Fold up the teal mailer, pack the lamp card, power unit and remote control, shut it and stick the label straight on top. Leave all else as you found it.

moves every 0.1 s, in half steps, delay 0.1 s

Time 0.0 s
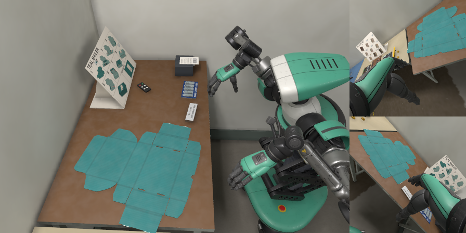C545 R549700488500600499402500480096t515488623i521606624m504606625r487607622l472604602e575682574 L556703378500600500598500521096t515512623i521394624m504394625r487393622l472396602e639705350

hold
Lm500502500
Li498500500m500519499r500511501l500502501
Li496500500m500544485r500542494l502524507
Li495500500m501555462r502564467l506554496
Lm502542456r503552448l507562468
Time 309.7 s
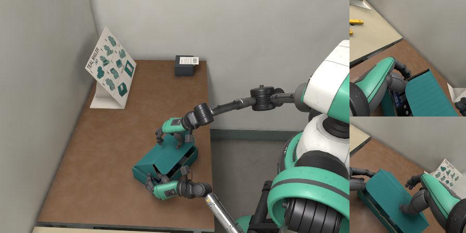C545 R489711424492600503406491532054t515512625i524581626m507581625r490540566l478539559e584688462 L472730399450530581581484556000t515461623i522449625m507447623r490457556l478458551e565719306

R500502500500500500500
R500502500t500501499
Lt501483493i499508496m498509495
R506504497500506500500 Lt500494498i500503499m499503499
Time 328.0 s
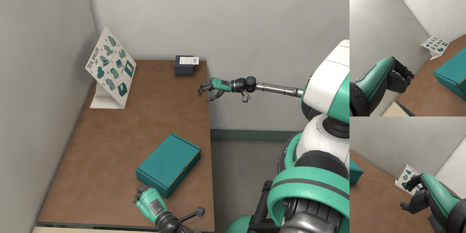C545 R532721508430571505429430506039t515520624i523574625m506574626r490540566l479539560e653696462 L471711365454570555545571446000t512453619i525453625m503448626r490459561l479460555e532655257

R501498513 Lt503474485i495512494m500515491r500500497l500499498
R499498499501500501500 Lt500484491i499507497m500511494
Lt501492495i505502500m495509496r500499497l500499498
Lt502501499i506498501m496506497l500499498
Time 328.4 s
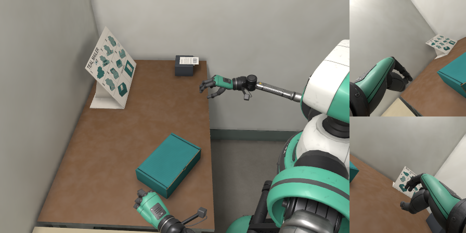C545 R533721510428569505431428504039t515520624i523574625m506574626r490540566l479539560e652698461 L470711364452569554546572448000t507449617i522458623m500445627r490459558l478459553e532654257

L500500500t503508502i503492503m504502499r499499497 B501498500
Lr499499499 B503492500
Li501495502m501502499r500500501l501501501 B506483500
Lt500498499i499501500m501504498r500501503l501501502 B509474500
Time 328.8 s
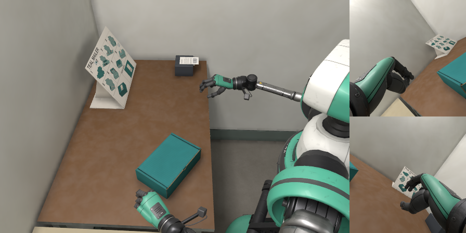C545 R533720512428569505431428504039t515520624i523574625m506574626r490540566l479539560e652698464 L471711366452569554546572449000t510456619i525451625m504446627r490458556l478458552e532654261

Lt502482492i497509496m500511494r500501503l501501502 B512464499
Lt504469482i495516491m499518489r500500501 B515455499
Lt503474485i496512493m499516490r500499498l500499498 B517448500
Lt503484491i499503498m500513493 B520442500
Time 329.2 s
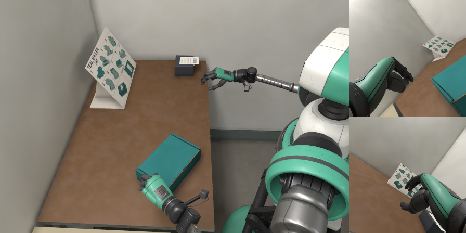C545 R536720531428569505431428504039t515520624i523574625m506574626r490540566l479539560e656698482 L474711385452569554546572448000t510449617i520461620m509445627r490458558l479459553e535654279

Lt501493496i502497502m494509496r500499497 B521437499
Lt501501499i503494503m496505498r500499498l500499498 B523434499
Lt502508502i503491504m503503499r500499498 B523432499
Lr500499500l500501500 B524431499
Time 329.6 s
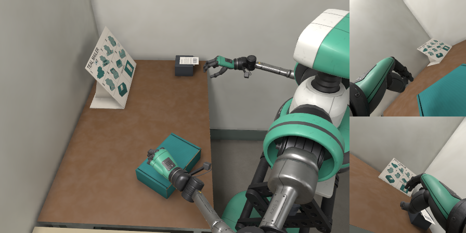C545 R541720559428569505431428505039t515520624i523574625m506574626r490540566l479539560e660698510 L479711413452569554546572448000t509452617i523455623m504446627r490457555l478457550e540654307

Lt501505502i501496502r500501502l501501502 B523432499
Lr500501504l501502503 B522435500
Lt499511503i500498501m501501501r500503510l501502509 B520439500
Li500499500 B519445500
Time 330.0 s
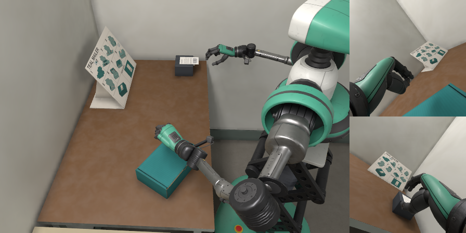C545 R547721587428569505431428505039t515520624i523574625m506574626r490540566l479539560e666698538 L484711442452569554546572448000t510458619i524451625m504447627r490459560l479460554e545654334

Lt500508502m501501500 B517452499
Lt502504502 B514459499
Lt503502502m501501499 B511468500
Lt503504501m500502499 B507478500
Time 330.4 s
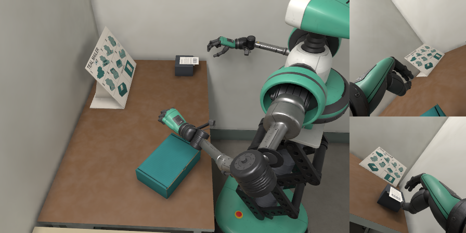C545 R550721606428569505431428505039t515520624i523574625m506574626r490540566l479539560e669698556 L487711460452569554546572448003t511467622i524450625m505448627r490460566l479461560e547654353

Lt503487496i497508497m499509495r500500499l500500498 B504488500
Lt505471488i495515493m498516490r500500497
Lt506464481i494519490m499518487l500500497
Lt505473486i496513493m499513491r500500497l501500497
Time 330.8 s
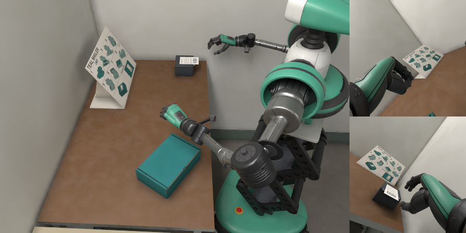C545 R550720608428569505431428505039t515520624i523574625m506574626r490540566l479539560e669698559 L488711463452569554546572448000t514458620i524455623m506454623r490460563l479460558e548654356

Lt500510503i500494502m499495502r500500503l500500502
Lt500506504m500494503
Lt500505503i502495502
hold
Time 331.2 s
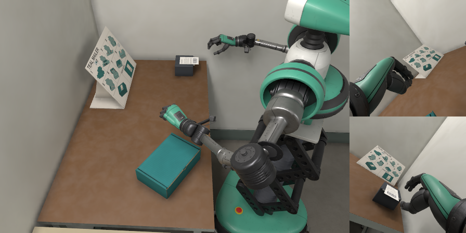C545 R550721608428569505431428505039t515520624i523574625m506574626r490540566l479539560e669698559 L488711463452569554546572448000t514463623i524450625m506449626r490460566l479461559e548654356

Lt500499500
Lt500499501
Lm500501500
R499504501500500503500 Lt500499501i499501500
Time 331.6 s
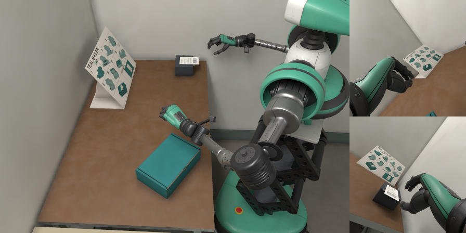C545 R550721608428569505431428505039t515520624i523574625m506574626r490540566l479539560e669698559 L487711463452569554546572448000t514462624i525449626m506448626r490460566l479460560e548654356

R492520497501500516500 Lt501497500m500501499
R480540494501498530500 Lt501496500
R473554490501498538500 Lt501496500
R469554488502498540500 Lt500499500
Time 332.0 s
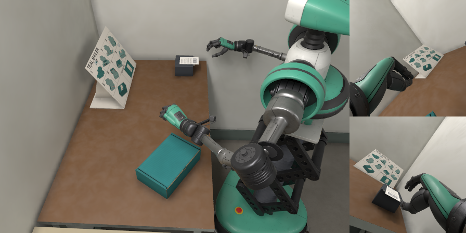C545 R547727607417556505444417503039t515520624i523574625m506574626r490540566l479539560e658709549 L488711463452569554546572448000t515460624i523450626m506449625r490460566l479460560e548654356

R465552489502498534500 Lt502485494i498507497m500508496r500500498l500500499
R459542492502498528500 Lt503479491i497510495m499511494r500500497l501500497
R452530496501500516500 Lt503477489i497511494m499512493
R450518500500500506500 Lt502486494i499506497m499507496r500500497l501499497
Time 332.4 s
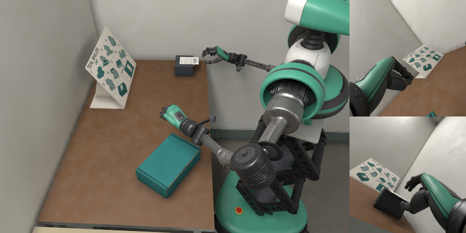C545 R538735605407538504462407502039t515520624i523574625m506574626r490540566l479539560e640713544 L487711463452569554546572448000t514457623i523453624m505452624r490460564l479460557e548654356

R459510501 Lt502495498i500500499m501502499r500500497l501500498
R470506501 Lt501500500i501498501m502499501r500500497l500500498
R476506501 Li500499500r500500497l500500498
R480504502 Lr499499498
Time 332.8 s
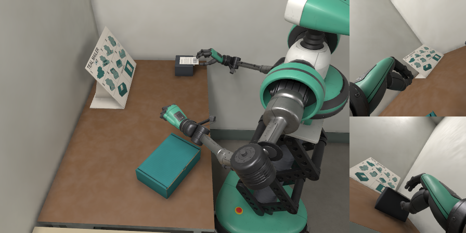C545 R531737606407537504463407502039t515520624i523574625m506574626r490540566l479539560e633712547 L487711463452569554546572448000t514458623i524450626m505450625r491460560l479460555e548654356

R489504500
Lt501498499r499498500
Lr500499501l500500501
hold
Rt500504500i500498500m500497500
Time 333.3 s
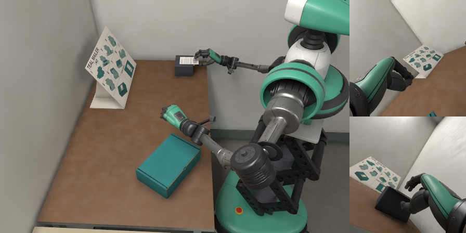C545 R529737606407538504462407502039t515520624i523574625m506574626r490540566l479539560e631711547 L488711463452569554546572448000t514460624i523453625m505450625r490459560l479460555e548654356

Rt500506500i500496500m500495500
Rm500495500
Rt500505500i500496500m500494500 Lm501501499
Rt500504500i500496500m500494500
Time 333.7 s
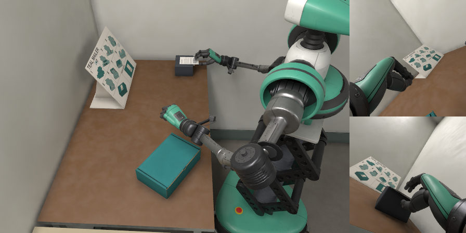C545 R529737606408538504462407502028t515526624i523570625m506569626r490540566l479539560e631711547 L487711463452569554546572448000t514460624i523453625m506451625r490459560l479460555e548654356

Rt500504500i501496500m500494500
Rt499504500i500496500m500494500
Rt499504500i500496500m500494500
Rt500504500i500496500m500494500
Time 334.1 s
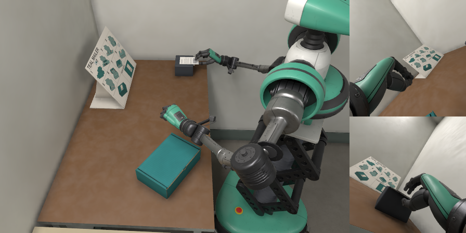C545 R529737606408538504462407502017t515531624i523565625m506561626r490540566l479539560e631711547 L487711463452569554546572448000t514460624i523453625m507450625r490459560l479460555e548654356

Rt500505500i500496500m500494500
Rt500505500i500496500m500494500 Lt500498499
Rt500505500i500496500m500494500
Rt500505500i500496500m500495499
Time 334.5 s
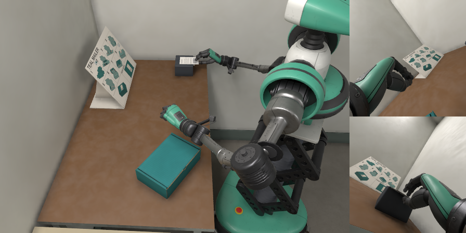C545 R529737606407538504462407502006t515536625i524560625m506554626r490540566l479539560e631711547 L487711463452569554546572448000t514460623i523453625m507450625r490459560l479460555e548654356

Rt500505500i500495500m500499499
Rt500505500i500495500
Rt500500499i500495500
Ri500495500
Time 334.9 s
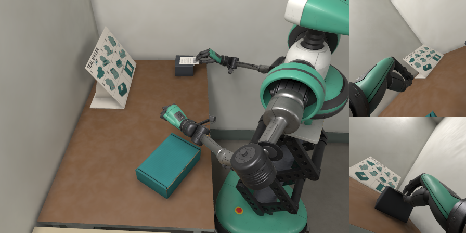C545 R530737606407538504462407502000t515540625i524555626m507555626r490540566l479539560e632711547 L488711463452569554546572448000t514460623i523453625m507450625r490459560l479460555e548654356

Rt500507498i499498499m499496498
Rt501516495i499496498m499493497r500500497l500500498
Rt502524491i498493496m499490495
Rt503523491i498490496m499489495r500500497l501500497
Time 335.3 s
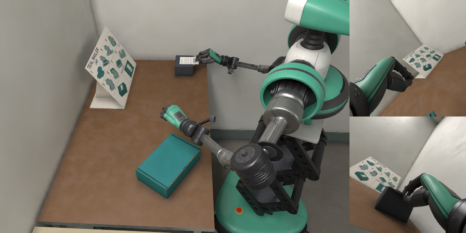C545 R530737606407538504462407502000t515542624i524554625m506554626r490540564l478539558e631711547 L488711463452569554546572448000t514460623i523453625m507451625r490459560l479460555e548654356

Rt503521491m499488494r500500497l501501497
Ri498490496r500500497
Rr500500497l500500498
Rr500500497l500500498e512494516
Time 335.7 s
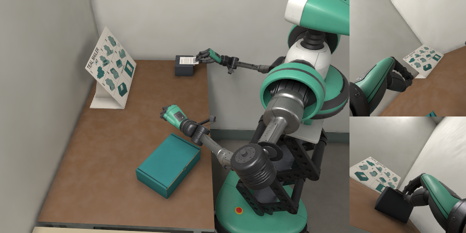C545 R529737606407537504463407502000t515543624i524554625m505554626r490540561l479540555e631711547 L488711463452569554546572448000t514460623i523453625m507451625r490459560l479460555e548654356

Rt502519492l500500498e523488527
R500502500r500501497l500501498e526484533 L500500500
Re522484532
Rl500501498e519482532
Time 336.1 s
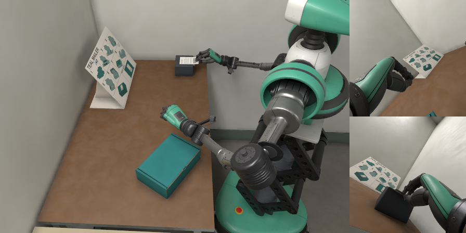C545 R530737606407537504463407502000t515543624i524554625m505554625r490541558l478541553e636709553 L488711463452569554546572448000t514460623i523453625m507451625r490459560l479460555e548654356

Re516482531
R499502499r499501499e513480531
Re511478531
Re508476531
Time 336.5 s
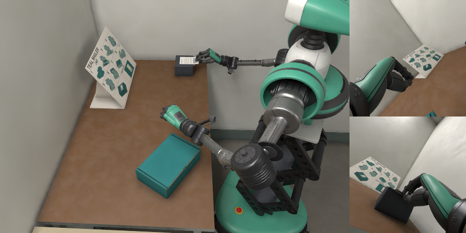C545 R530737606407537505463407502000t515543624i524554625m505554625r490542557l478541551e639705559 L488711463452569554546572448000t514460623i523453625m507451625r490459560l479460555e548654356

Rr500502499e506476530
Re502476528
R499502499e499476528
Re498474527
